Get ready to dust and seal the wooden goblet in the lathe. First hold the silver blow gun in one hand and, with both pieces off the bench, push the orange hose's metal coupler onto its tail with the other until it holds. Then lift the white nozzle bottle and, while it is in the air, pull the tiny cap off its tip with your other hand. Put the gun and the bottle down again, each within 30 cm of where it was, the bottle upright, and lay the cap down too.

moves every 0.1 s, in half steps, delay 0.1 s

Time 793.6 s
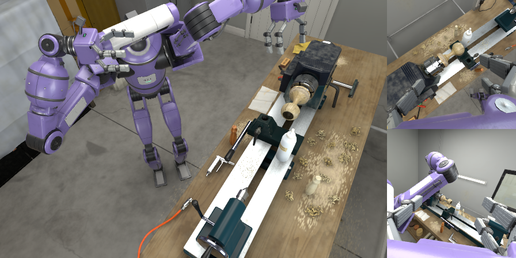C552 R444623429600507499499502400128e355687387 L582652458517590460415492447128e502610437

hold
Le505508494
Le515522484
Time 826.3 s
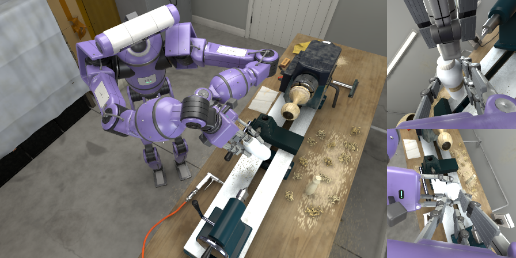C552 R528676371553582520548490413024e429668390 L543693378570531436432555452050e566677468

R500502500500500500476
hold
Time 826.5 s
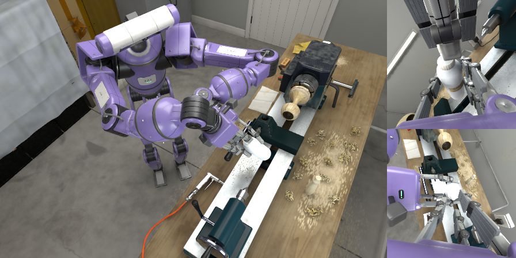C552 R528677371553582520548490413024e429668390 L543693378570531436432555452050e566677468

hold
hold
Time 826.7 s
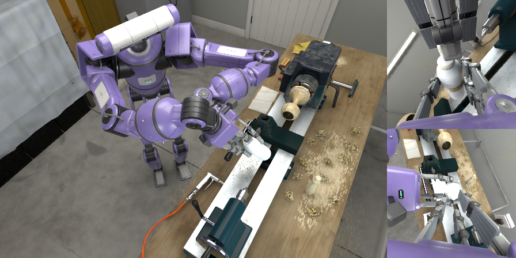C552 R528677371553582520548490413014e429668390 L543693378570531436432555452050e566677468

R500500503
R502500501500498500500
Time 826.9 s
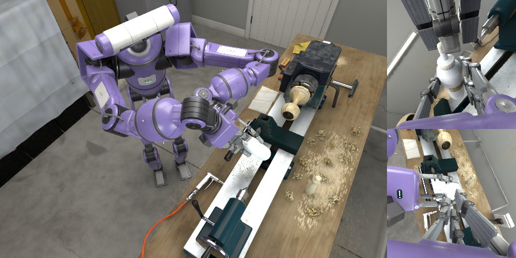C552 R529677371553582519547490412005e429668390 L542693378570531436432555452050e566677468

hold
hold
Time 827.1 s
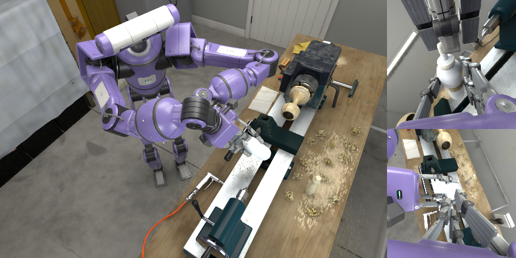C552 R529677371553582520547490413004e429668390 L542693378571531436432555452050e566677468

hold
R494494501
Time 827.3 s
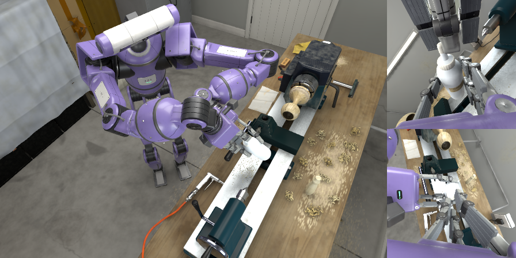C552 R529677371553582520547490412004e429667390 L542693378570531436432555452050e566677468

R491488498
R487480497
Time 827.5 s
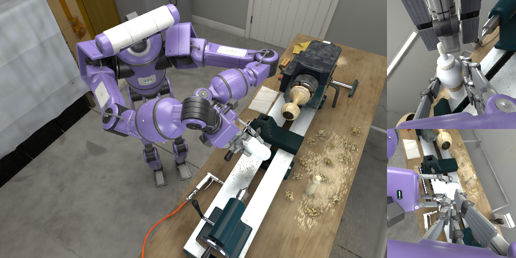C552 R529677371553582520547490412004e429667390 L542693378570530436432555452050e566677468

R485476496
R487478494
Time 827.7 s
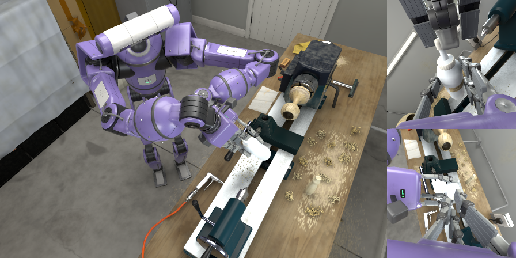C552 R527675370553582520548490413004e429666390 L542693378570531436432555452050e566677468

R487480494
R488484496
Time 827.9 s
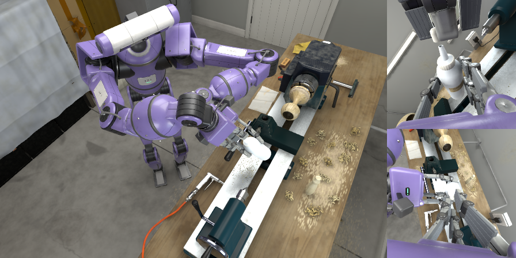C552 R525672370553582520548490413004e428664389 L543693378570531436432555452050e566677468

R493488497
R496492499
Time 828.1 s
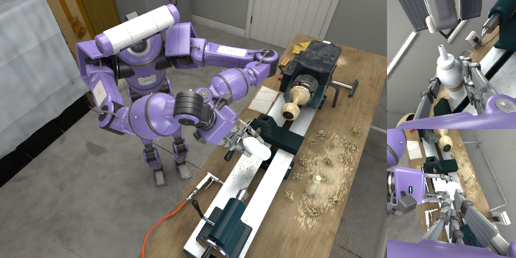C552 R524670369553582520548490413004e427663389 L543693378570531436432555452050e566677468

hold
R500500500
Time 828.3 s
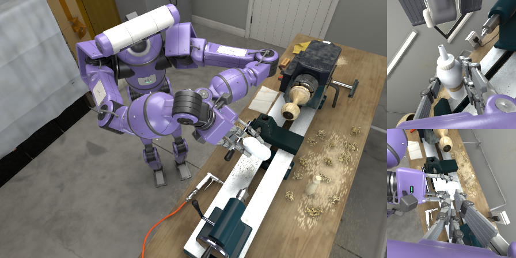C552 R524669369553582520548490413004e427663389 L543693378570531436432555452050e566677468

hold
R498502499 L502498501
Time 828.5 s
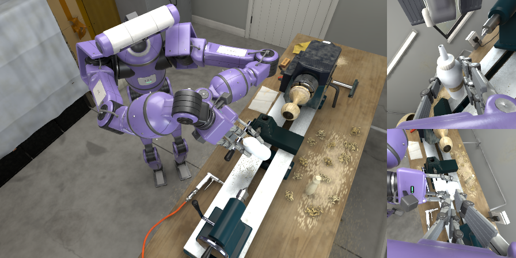C552 R524669369553582520548490413004e427663389 L542693378570531436432555452050e566677468

R491510498499498502500 L512496504497496503500
R481524495495498503500 L524494509492490509500
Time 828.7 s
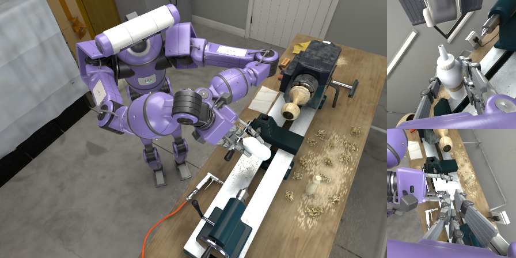C552 R524669369553582520548490413004e427663389 L543693378570531436432555452050e566676469

R466546488489494507500 L538488513489482514500
R453566482487490510500 L550484515486476517500
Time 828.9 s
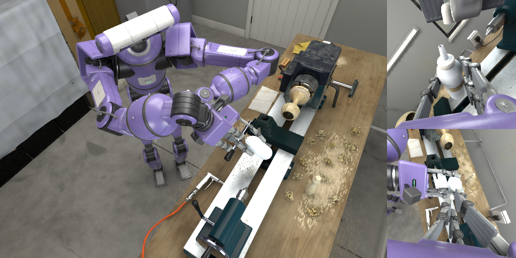C552 R522672369552583519549489414004e425665388 L545693379571532438432552448050e567676470

R451584481484490513500 L554486516485474519500
R456596485483490515500e464556487 L555486518484474520500
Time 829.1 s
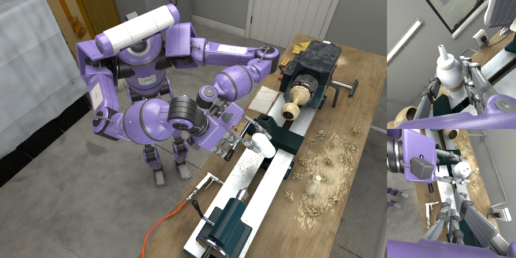C552 R515681366547587515553485417004e418672385 L552691381575535444434542438050e568675473

R463602488483488515500 L556484520482476519500
R469604490483488515500 L556484520485476519500
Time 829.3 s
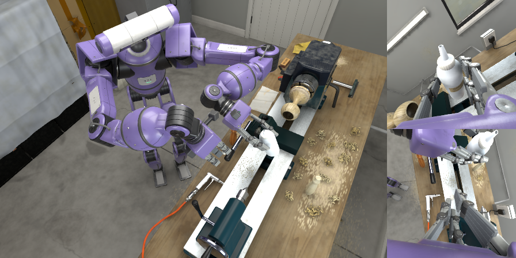C552 R511693365542590510557482420004e414679384 L558689383577537449438532429050e568673476

R472608490483488515500 L555486518485474519500
R475606490482488513500 L553484517484474520500
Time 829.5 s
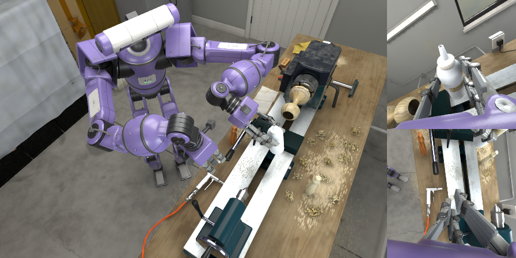C552 R507704364537593506562481424004e411684383 L565687385579541454443523422050e569672478

R475606490483490512500 L553486517484476520500
R473604491483490512500 L553490517485476519500
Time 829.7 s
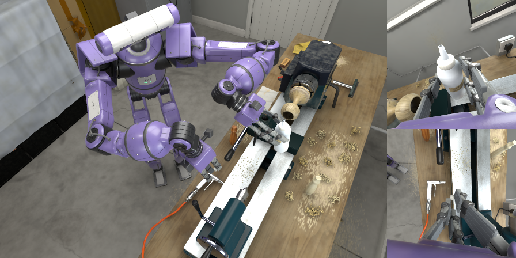C552 R505716362532595501567478429004e408689383 L571686387580544459449513415050e569671481

R475606493482488513500 L544516515487480516500e504492521
R478606492483490512500 L535546510488484511500
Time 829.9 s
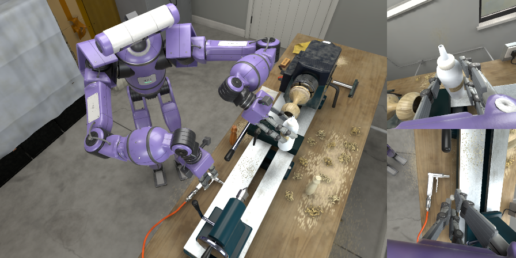C552 R502728361527596496570477433004e406694383 L576686389580548464456505410050e570670483

R482606493486492511500 L521576506
R489602494488492508500e496548512 L506594502499498502500
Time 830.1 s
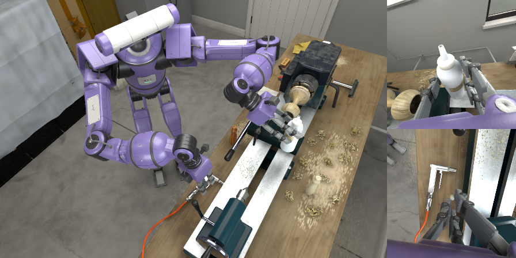C552 R499740361523597490574476437004e404699384 L580692390580549466461500408050e570672485

R497586497492494507500 L497590500
R497564500495498503500 L497572500
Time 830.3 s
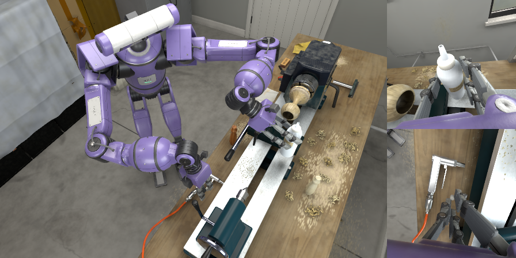C552 R498749360521597488576476440004e404702385 L580701390580549466461500408050e570674485

R499540502 L499546502
R499522502 L499524502
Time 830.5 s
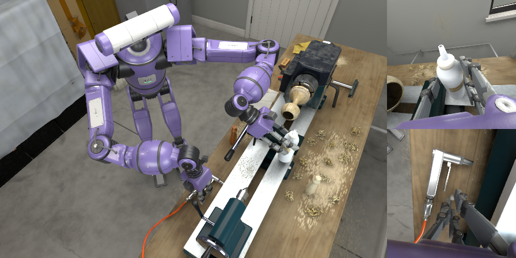C552 R498758360519597486577476441004e404706386 L580710390580550466461500408050e570678485

R500508500 L497512500
hold
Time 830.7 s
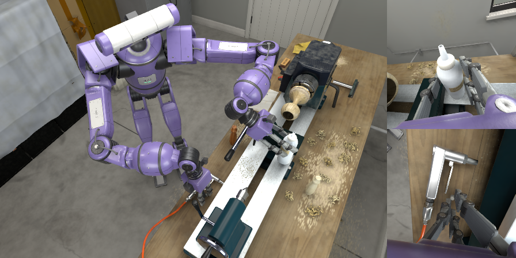C552 R498759360519597486577476441004e404706386 L580712390580550466461500408050e570678485

hold
R500500500500500500514 L500500500502500501522
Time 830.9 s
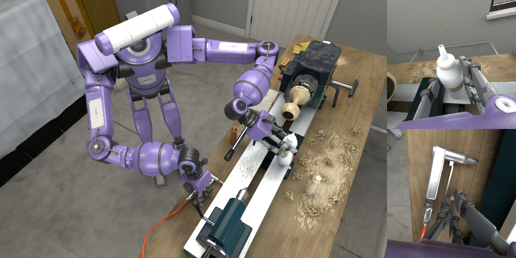C552 R498760360519597486577476441004e404707386 L580713390580550466461500408050e570679485

hold
hold
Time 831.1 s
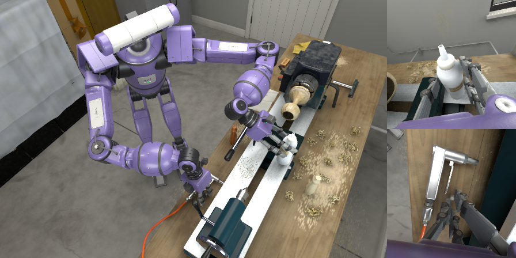C552 R498760360519597486577476441004e404707386 L580713390580550466461500408050e570679485

L500500500
hold
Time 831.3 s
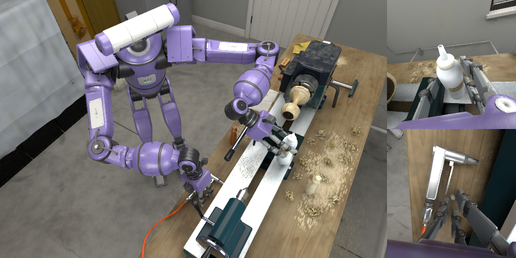C552 R498760360520597486577476441019e404707386 L580713390580550467461500408060e570679485

hold
R500498500
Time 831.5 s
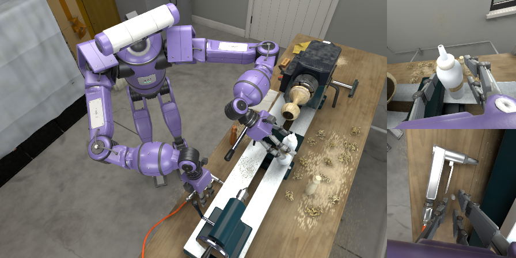C552 R498760360520597486577476441020e404707386 L580713390580550467461500408072e570679485

R500490500 L492494504
R500478500 L482486509
